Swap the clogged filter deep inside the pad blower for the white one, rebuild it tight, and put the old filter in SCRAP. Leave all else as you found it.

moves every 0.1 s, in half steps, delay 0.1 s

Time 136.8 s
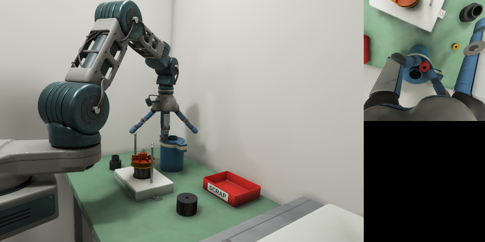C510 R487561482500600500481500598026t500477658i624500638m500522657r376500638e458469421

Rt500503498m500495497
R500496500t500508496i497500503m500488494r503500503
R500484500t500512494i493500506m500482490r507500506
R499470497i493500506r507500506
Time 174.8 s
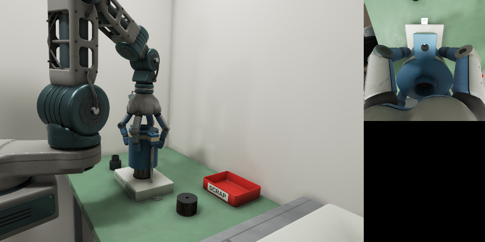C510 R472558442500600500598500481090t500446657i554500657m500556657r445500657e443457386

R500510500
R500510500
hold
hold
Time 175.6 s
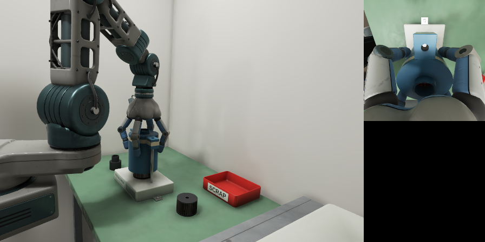C510 R472562442500600500598500481090t500446657i554500657m500556657r445500657e444457388

R499528502t500510499i485500498m500483498r516500498
R500520500t500503500i495500500m500494500r505500500
R500510500t500499500i501500500m500501500r499500500
Rt500497500i503500500m500503500r497500500
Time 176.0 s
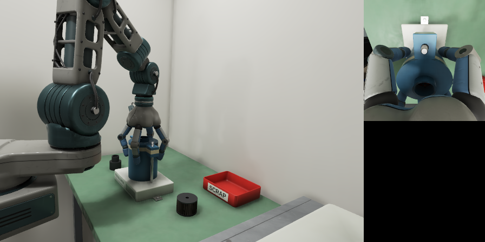C510 R472568442500600500598500481092t500445657i555500658m500556658r444500658e446457392

Rt500495500i505500500m500505500r495500500
Rt500489500i511500500m500511500r489500500
Rt500491500i509500500m500508500r492500500
Ri506500500m500505500
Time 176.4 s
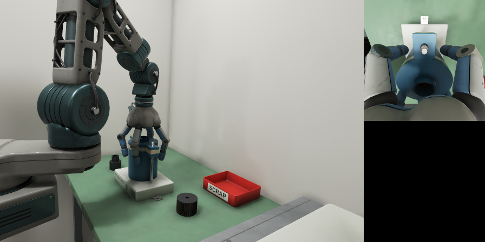C510 R472568442500600500598500481107t500437657i562500658m500563658r437500658e446457392

Rt500499500i501500500m500501500
R500496500
R500482500
R500462500
R500438500
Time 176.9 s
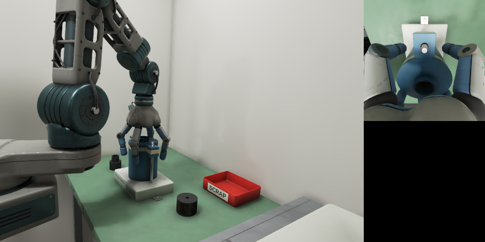C510 R472566442500600500598500481112t500434657i566500658m500566658r435500658e445457391

R498420499
R497412501500498500500e483500458
R491418505500490500500t500509500i492500500m500492500r508500500e488502467
R474438515500472500500t500513500i488500500m500489500r512500500
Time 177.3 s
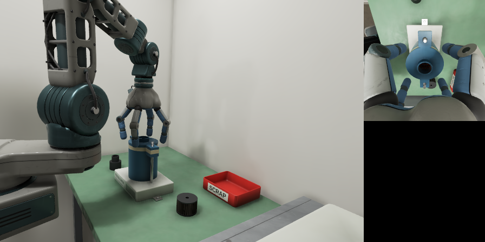C510 R472551442500600500598500482112t500434657i565500658m500566658r434500658e441457383

R450464526497450501500t500512500i488500500m500489500r512500500
R424492541497424501500t500512500i488500500m500488500r512500500
R407514549500404500500t500512500i488500500m500488500r512500500
R398532554500396500500t500512500i488500500m500488500r512500500
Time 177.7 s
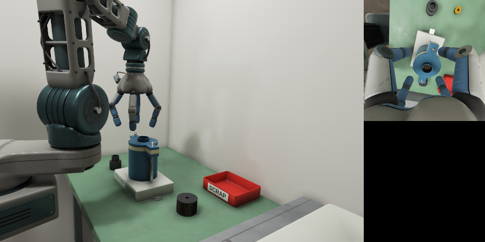C510 R465542445500600500600500508090t500447657i555500658m500556658r445500658e440457381

R397542554500394500500t500512500i487500500m500487500r512500500
R398550554499396502500t500512500i487500500m500487500r513500500
R402556551499398502500t500511500i487500500m500487500r513500500
R404564550501402503500t500505500i494500500m500493500r506500500
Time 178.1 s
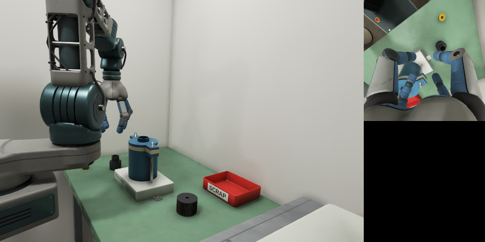C510 R443549457501600500567500574061t500462657i541500658m500542658r459500658e439457392

R408570548502406501500t500504500i494500500m500494500r506500500
R416580543502414501500i496500499m500496499r504500499
R430588537502426501500t500501500i498500500m500498500r502500500
R449594528502446501500i499500500m500498500r502500500
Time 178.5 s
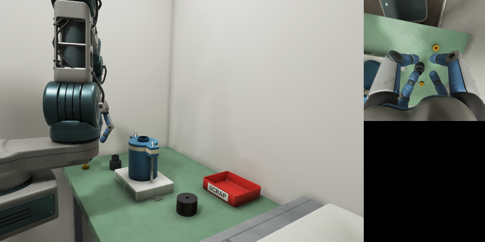C510 R423563467501600500502500600043t500470657i531500658m500532658r469500658e434458411

R466588518502464501500r501500500
R485566509502482501500
R497540503
R502518501
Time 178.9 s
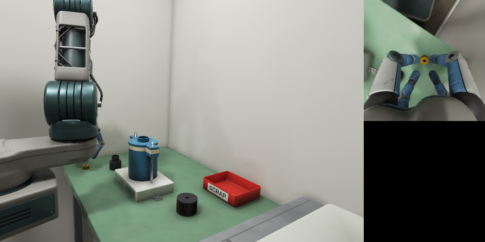C510 R413583472500600500465500594040t500471657i529500658m500529658r471500658e426463427

R502506501500500500500
hold
hold
R501510498
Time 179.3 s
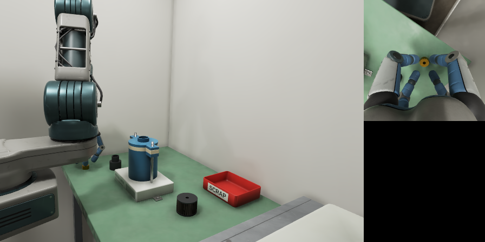C510 R413586472500600500465500594039t500471657i529500658m500529658r471500658e426464429

R501520498
R500524500
R500520500t500506500i494500500m500493500r506500500e501512509
R500512500t500512500i488500500m500488500r512500500
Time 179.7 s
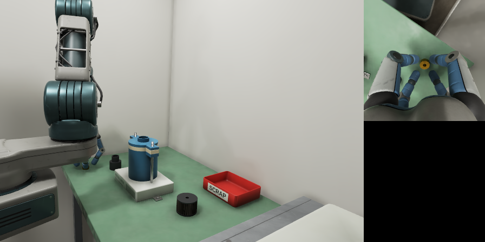C510 R413589472500600500465500594039t500471657i529500658m500529658r471500658e425466431

R500506500t500509500i491500500m500491500r509500500
Rt500504498i493500497m500493497r506500497
R500502500t500507496i488500494m500488494r512500494
Rt500511494i482500490m500482490r517500491
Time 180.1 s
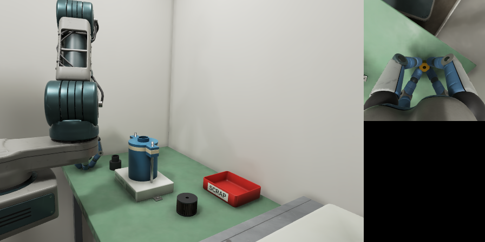C510 R413591472500600500465500594021t500480657i520500658m500520658r480500657e425467432

Ri483500492m500483492
R500496500
R500486500
R503470499500498500500
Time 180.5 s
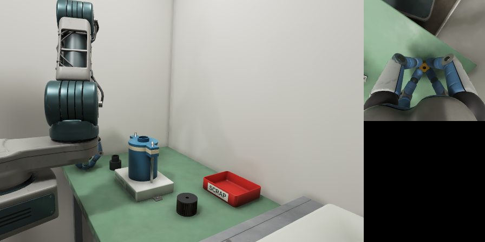C510 R413591472500600500465500594018t500481656i519500656m500518657r482500656e425467432

R511448496500486500500
R525426491500470500500
R546416483500446500500
R567414476500426500500
